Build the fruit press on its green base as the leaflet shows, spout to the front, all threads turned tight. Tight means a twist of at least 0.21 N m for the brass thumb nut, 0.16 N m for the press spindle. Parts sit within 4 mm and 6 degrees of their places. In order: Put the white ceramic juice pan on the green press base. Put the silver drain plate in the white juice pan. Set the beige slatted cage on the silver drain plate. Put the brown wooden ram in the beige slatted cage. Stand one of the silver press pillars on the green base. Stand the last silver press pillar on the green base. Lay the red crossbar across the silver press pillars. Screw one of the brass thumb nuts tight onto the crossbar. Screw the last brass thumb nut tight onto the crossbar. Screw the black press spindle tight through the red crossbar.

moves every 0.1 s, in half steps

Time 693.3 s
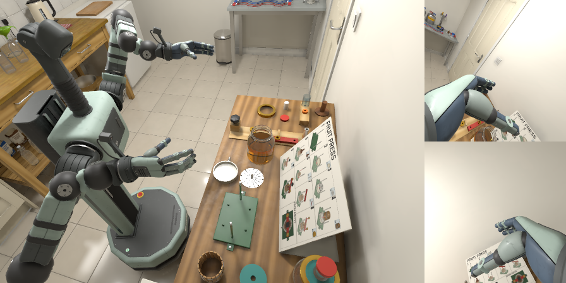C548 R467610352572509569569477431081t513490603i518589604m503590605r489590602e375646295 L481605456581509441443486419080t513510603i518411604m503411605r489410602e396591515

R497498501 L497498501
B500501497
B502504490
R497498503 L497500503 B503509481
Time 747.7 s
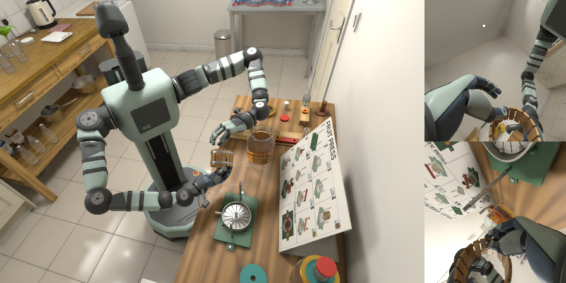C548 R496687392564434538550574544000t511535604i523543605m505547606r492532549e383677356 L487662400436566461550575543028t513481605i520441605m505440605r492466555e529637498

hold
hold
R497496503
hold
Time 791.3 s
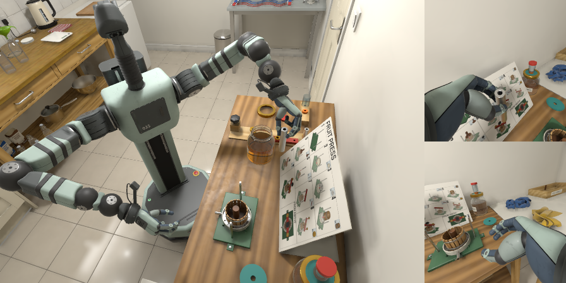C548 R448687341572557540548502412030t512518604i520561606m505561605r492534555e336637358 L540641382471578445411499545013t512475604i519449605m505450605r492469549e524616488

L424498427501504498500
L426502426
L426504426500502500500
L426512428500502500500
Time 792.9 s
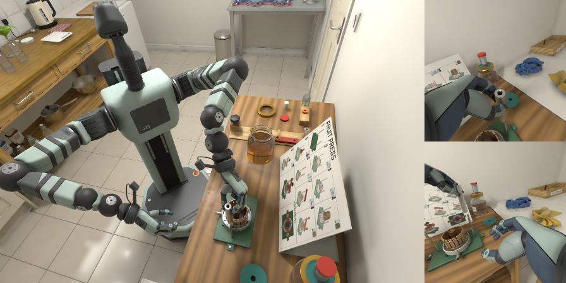C548 R448687341572557540548501412030t512518604i520561606m505561605r492534555e335637358 L495668337469580448414499551012t512475604i519449605m505450605r492469549e508613438

L499506502
L499504504
hold
hold
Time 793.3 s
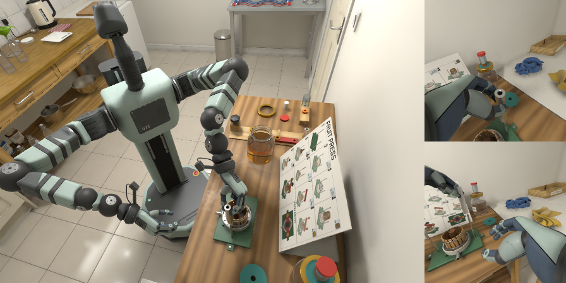C548 R448687341572557540548502412030t512518604i520561606m505561605r492534555e335637358 L495669337469580448414499551012t512475604i519449605m505450605r492469549e508613438

hold
L501498503
hold
L503500503
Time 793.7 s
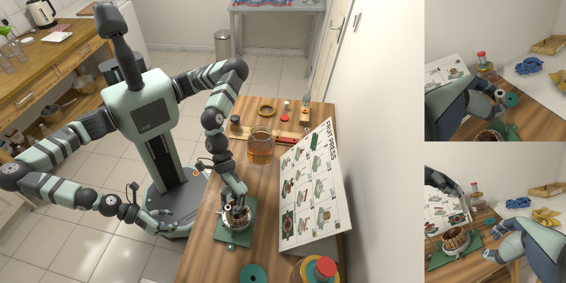C548 R448687341572557540548502412030t512518604i520561606m505561605r492534555e335637358 L495669337469580448414499551012t512475604i519449605m505450605r492469549e508613438

L503502503497500503500
L505502504494500504500
L505500504494500504500
L503500503
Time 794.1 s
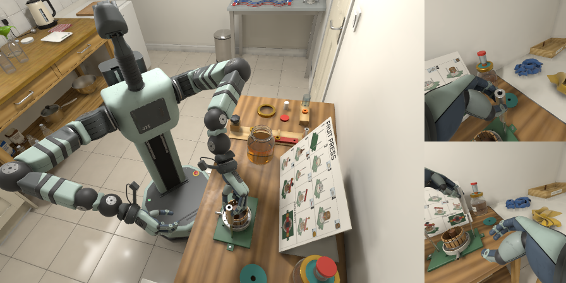C548 R448687341572557540548502412030t512518604i520561606m505561605r492534555e335637358 L496669337467577446414498551012t512475604i519449605m505450605r492469549e510615439

L501502503
L501504503
L501506503
L499508502
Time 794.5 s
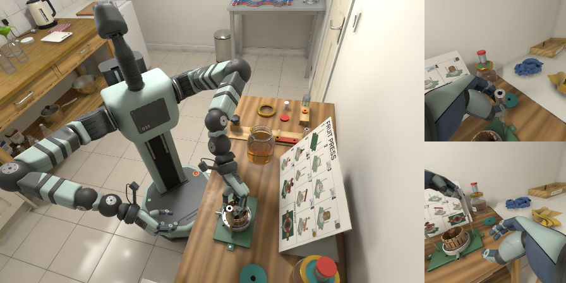C548 R448687341572557540548502412030t512518604i520561606m505561605r492534555e335637358 L496671337467577446414499551012t512475604i519449605m505450605r492469549e510615439

L499510504
L499510504
L501510503
L501506503
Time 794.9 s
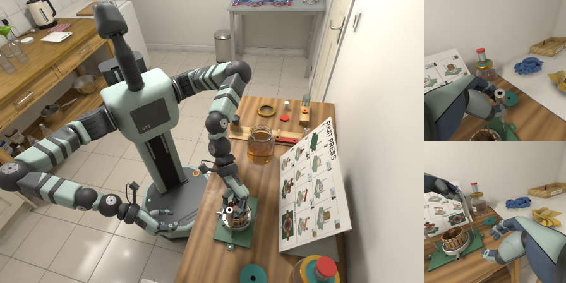C548 R448687341572557540548502412030t512518604i520561606m505561605r492534555e335637358 L496673337467577446414498551012t512475604i519449605m505450605r492469549e510617439

hold
hold
hold
L501498504
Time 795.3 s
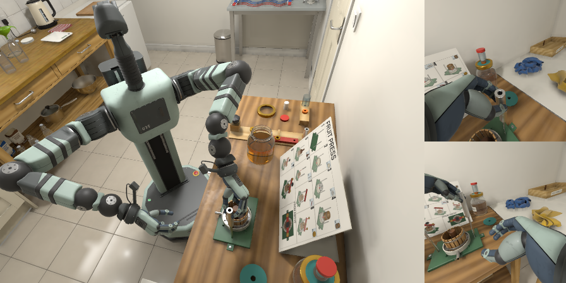C548 R448687341572557540548502412030t512518604i520561606m505561605r492534555e335637358 L496673337467577446414498551012t512475604i519449605m505450605r492469549e510617439

L502500505
hold
L502498505
hold
